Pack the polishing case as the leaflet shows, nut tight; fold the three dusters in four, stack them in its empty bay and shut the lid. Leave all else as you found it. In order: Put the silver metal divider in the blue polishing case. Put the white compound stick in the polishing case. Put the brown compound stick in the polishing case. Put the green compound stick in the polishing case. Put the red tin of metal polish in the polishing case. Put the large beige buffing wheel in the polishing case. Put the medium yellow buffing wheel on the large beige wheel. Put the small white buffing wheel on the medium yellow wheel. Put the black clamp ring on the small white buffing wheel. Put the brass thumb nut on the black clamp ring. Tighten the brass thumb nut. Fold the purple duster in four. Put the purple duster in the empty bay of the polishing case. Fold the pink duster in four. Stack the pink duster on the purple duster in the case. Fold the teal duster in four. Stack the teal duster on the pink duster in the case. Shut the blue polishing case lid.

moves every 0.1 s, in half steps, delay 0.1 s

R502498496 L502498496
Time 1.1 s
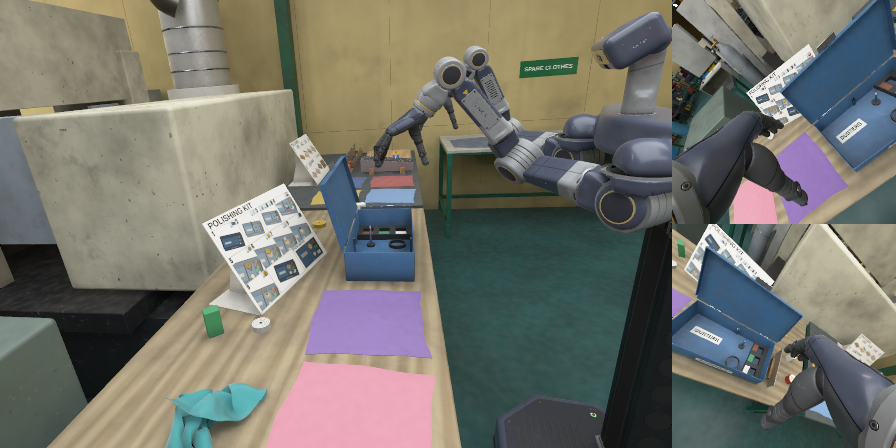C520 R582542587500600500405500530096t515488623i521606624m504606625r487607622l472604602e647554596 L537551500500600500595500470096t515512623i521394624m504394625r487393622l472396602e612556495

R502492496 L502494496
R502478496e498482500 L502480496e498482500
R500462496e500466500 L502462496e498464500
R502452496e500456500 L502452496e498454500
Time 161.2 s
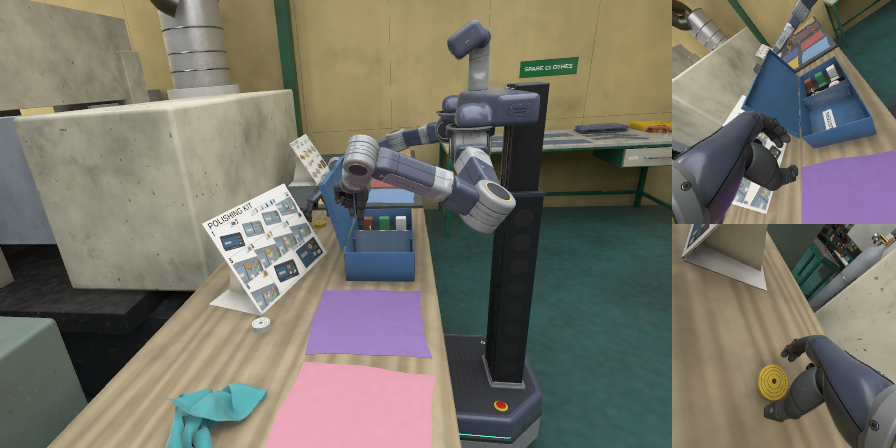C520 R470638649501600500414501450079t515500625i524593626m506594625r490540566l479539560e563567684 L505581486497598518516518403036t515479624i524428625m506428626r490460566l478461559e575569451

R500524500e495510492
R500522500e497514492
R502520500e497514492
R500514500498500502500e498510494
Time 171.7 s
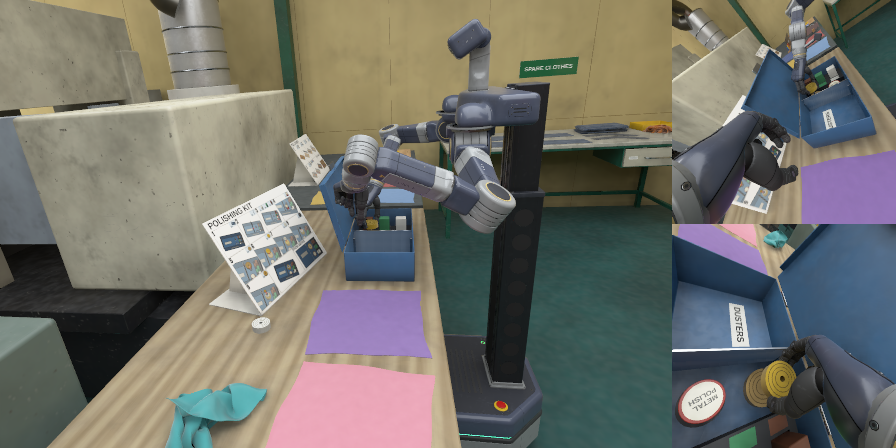C520 R520624584500600500426499433052t515511624i524578625m506579625r490542556l478541551e556561679 L505581485497598518516518403036t515479624i524428625m506428626r490460566l478461559e575569451

hold
hold
R504500502
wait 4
R502500500
R502502500
R502504502
R502504502e496494496
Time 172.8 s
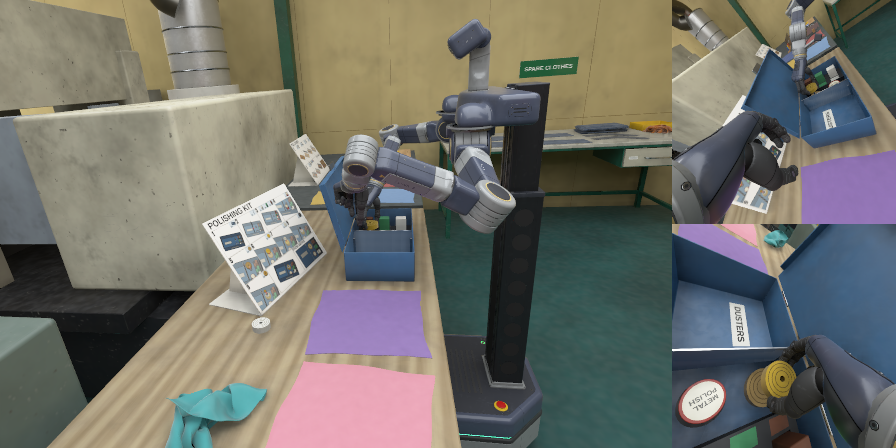C520 R520624584500600500426500433052t515511624i524578625m506579625r490542556l478541551e556561679 L505581485497598518516518403036t515479624i524428625m506428626r490460566l478461559e575569451

R502506502e498496500
R502506500
R502508500
R502508502t500519497i500492499m499491498
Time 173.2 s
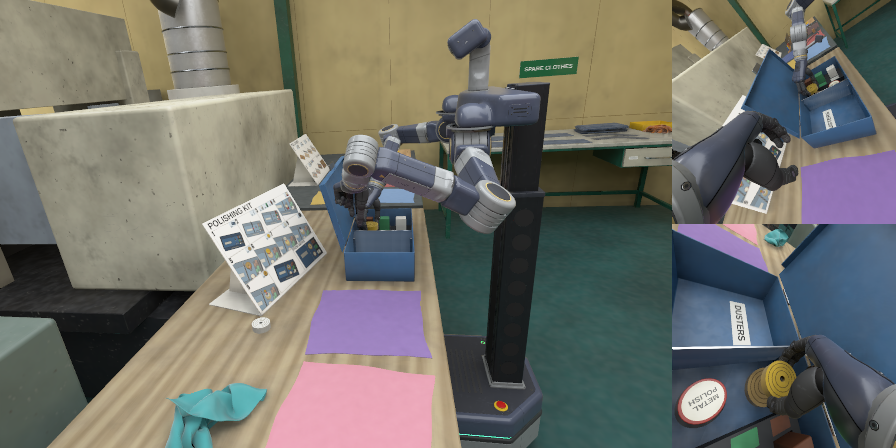C520 R520626584500600500426499433052t515511624i524578625m506579625r490542556l478541551e555561678 L505581485497598518516518403036t515479624i524428625m506428626r490460566l478461559e575569451

R502510502
R502510502
R502508500502500500500
R502508500
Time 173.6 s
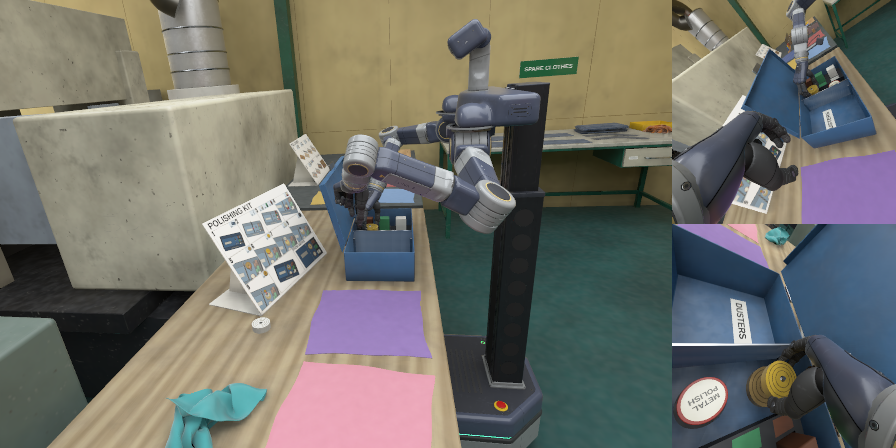C520 R520628584500600500426500433052t515511624i524578625m506579625r490542556l478541551e556563678 L505581485497598518516518403036t515479624i524428625m506428626r490460566l478461559e575569451

R502508500
R502506502
R502506502
R502506502
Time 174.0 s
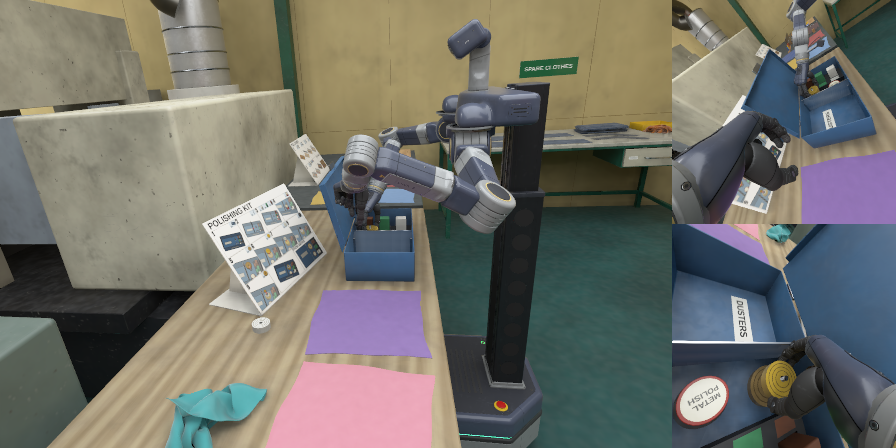C520 R520630584500600501426500433052t515511624i524578625m506579625r490542556l478541551e555564678 L505581485497598518516518403036t515479624i524428625m506428626r490460566l478461559e575569451

R502504500
R502502502
R502502502
hold
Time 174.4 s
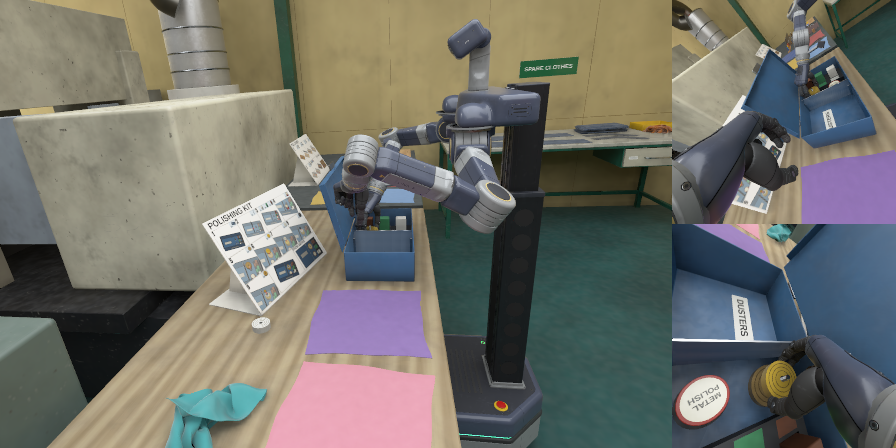C520 R520631584500600501426500433052t515511624i524578625m506579625r490542556l478541551e555565678 L505581485497598518516518403036t515479624i524428625m506428626r490460566l478461559e575569451

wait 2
Rt501509499i500496499m500495499
Rt500499500i500499500m500499500
Rt500499500i500502500m500502500
Rt500498500i500503500m500503500
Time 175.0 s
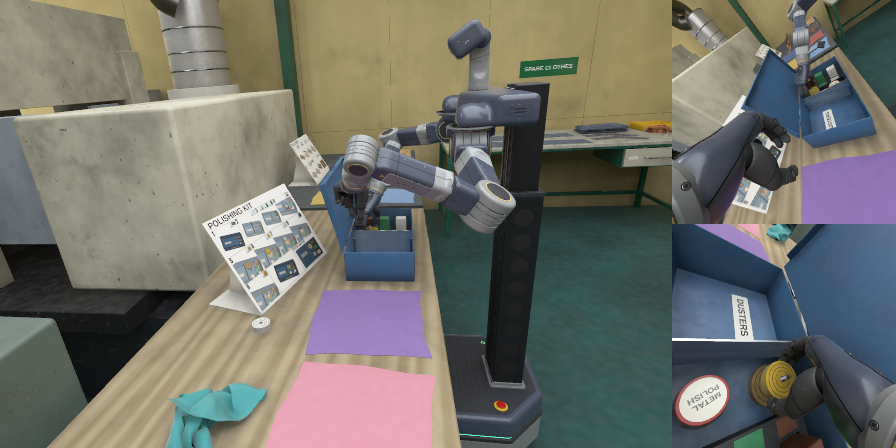C520 R520631584500600501426500433054t515510624i524578625m506579625r490542556l478541551e556565678 L505581485497598518516518403036t515479624i524428625m506428626r490460566l478461559e575569451

Rt500497500i500504500m500504500
Rt500494500i500508500m500507500r500499502l500499501
Rt500497500r500497503l500498505
Rr500498506
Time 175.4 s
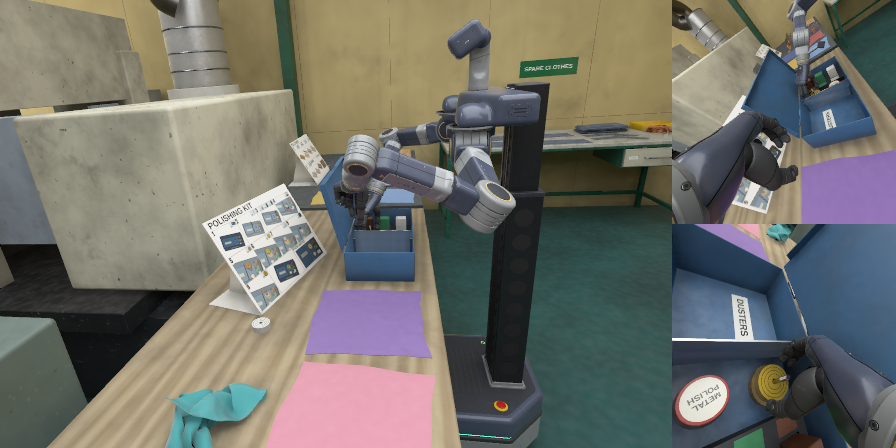C520 R520631584500600501426500433062t515506624i524583625m506583625r490542556l478541551e556565678 L505581485497598518516518403036t515479624i524428625m506428626r490460566l478461559e575569451

Rt500501500i499501500r500499504
Rr500500503
Rr500500502l501500502
Rr500500502
Rr500500502
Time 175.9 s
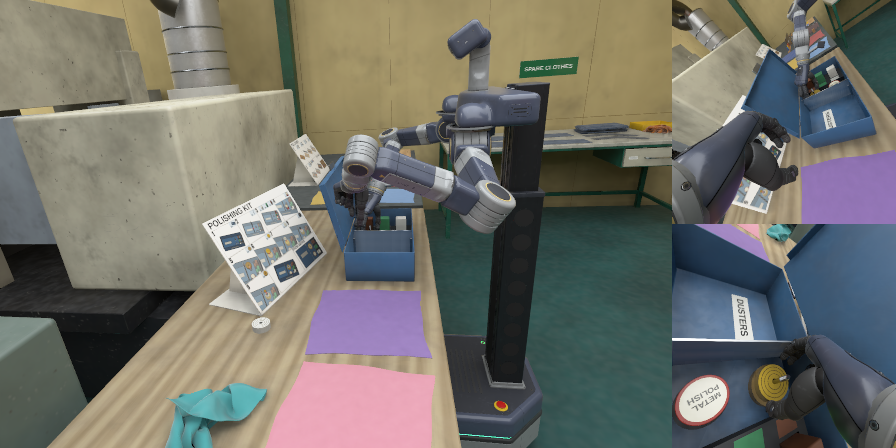C520 R520631584500600501426500433067t515505624i523587625m506587625r490540562l478539556e556565678 L505581485497598518516518403036t515479624i524428625m506428626r490460566l478461559e575569451

Rr500500502l500500502
Rr500500502
Rr500500502l500500502
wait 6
R502488500t500506500i500495500m501495500 L498502500500496500500t500508500i500492500m500492500
R504474500 L494504498500494500500t500516500i500484500m500484500
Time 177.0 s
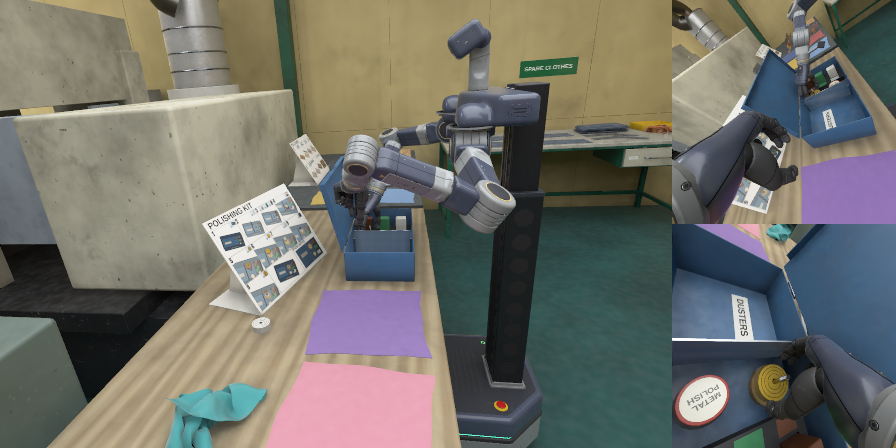C520 R520631584500600501426500433067t515505624i523587625m506587625r490540566l479539560e556565678 L505581485497598518516518403036t515479624i524428625m506428626r490460566l478461559e575569451

R504462502t500506500i500495500m500495500 L490508495498490500500
R504456504498498500500t500502500i500499500m500499500e500466506 L486510495498488500500
R509452511t501507500i500497500m500497500r500500499l500500499e505460512 L482512493498484500500
R515450519t500502500i500499500m500499500r500501500l501500500 L479514491498482498500
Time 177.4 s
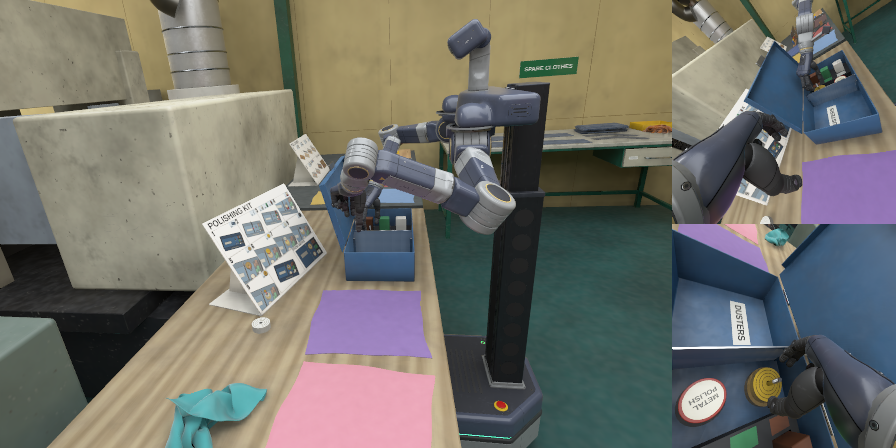C520 R521624584500600500426500432056t515511624i523582625m506582625r490540566l479539560e555560679 L503583484496598517523518404066t515494624i524412625m506412626r490460566l478461559e576569451

R526456536500498500500t501508500i500495500m500495500r500501499l500500499 L477518490498480498500
R535464550500496500500t500498500i500499500m500499500r500500501l500500501 L475518490496478500500
R538474563500496500500t500498500e567464550 L475518490496478500500
R536482568500496498500 L475518490498478500500
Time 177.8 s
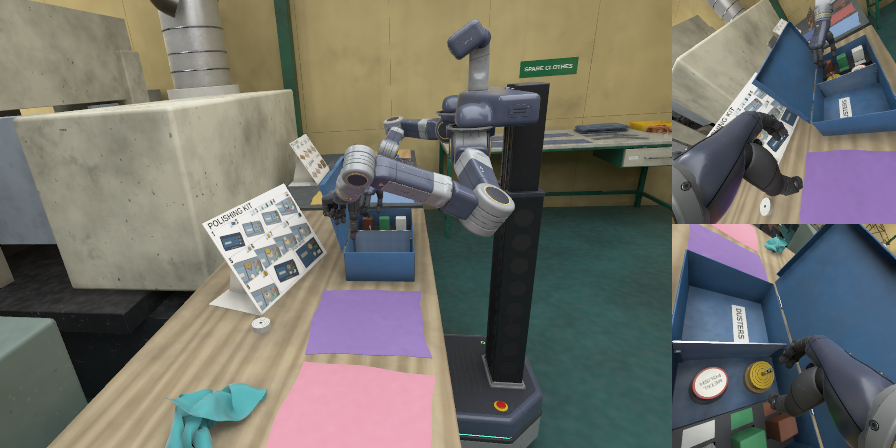C520 R525614591500600500427500431047t515517624i523579625m506579625r490541565l479539559e563552686 L497587482496599515537516408068t515495624i524412625m506412626r490460566l478461559e575571451

R532488570500496498500m500501500 L475518488498478500500
R527494572 L473518488496478500500e500498500
R525496576 L473520488496478500500
R523498578e597472524 L475520488498478500500
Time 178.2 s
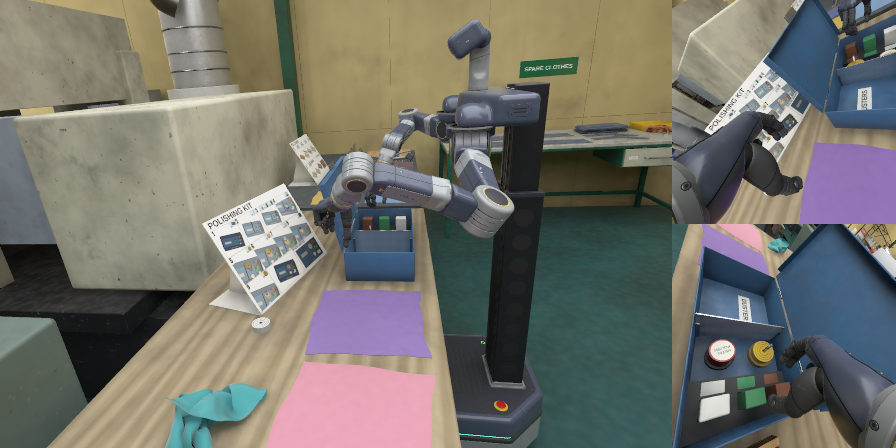C520 R532611606500600500429500430052t515513624i523580625m506580625r490540566l478539560e581546696 L490591479494599512552514416068t515495624i524412625m506412626r490460566l478461559e575571451

R517500577e593476518 L475518490498478498500
R511500577500502500500e586488509 L473518488496478498500
R503500578500504500500 L473518488496478500500
R497502578500506500500 L473520490498478500500
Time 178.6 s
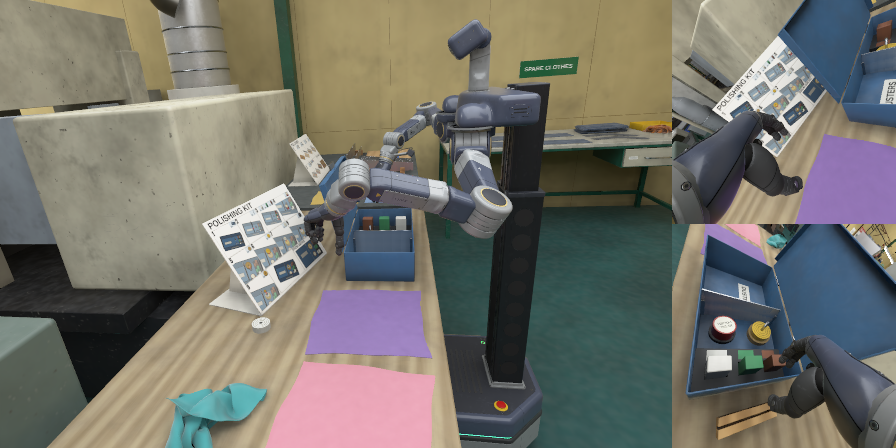C520 R535611623500600500428500430052t515513624i523580625m506580625r490540566l478539560e602541700 L484596476494599509565511425068t515495624i524412625m506412626r490460566l478461559e574572452

R495504578500506500500 L473520490498478500500
R491504576502506500500e542514497 L473518488496478500500
R484506567502506500500e520510497 L475518486496478500500
R472508556500508500500e502512500 L473518488498478500500
